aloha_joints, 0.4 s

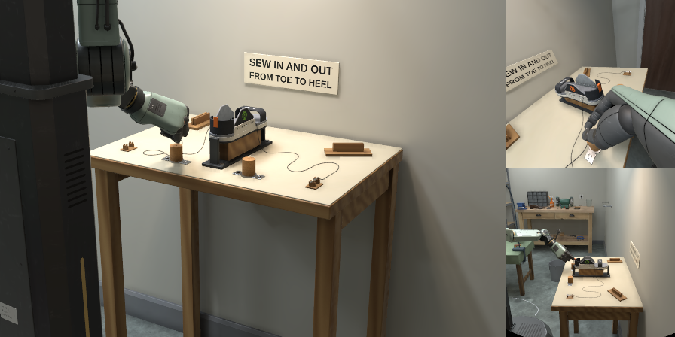R joints -45 -19 99 -53 -65 150, 453 136 884, 65 35 -67, 36 -92 -12, 0, tips 19 46 149, 23 64 150, 8 53 80, -14 50 71. Torso joints 817. Base. Camera -889 -977 1380, 79 52 -33, 55 -83 1
[-0.786, -0.325, 1.730, -0.918, -1.135, 2.611, 0.00, 0.019, 0.046, 0.149, 0.023, 0.064, 0.150, 0.008, 0.053, 0.080, -0.014, 0.050, 0.071, 0.817, 0.000, 0.000, 0.000]

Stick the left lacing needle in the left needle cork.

[-0.791, -0.325, 1.715, -0.924, -1.130, 2.628, 0.00, 0.020, 0.052, 0.147, 0.023, 0.060, 0.149, 0.008, 0.053, 0.080, -0.014, 0.050, 0.071, 0.817, 0.000, 0.000, 0.000]
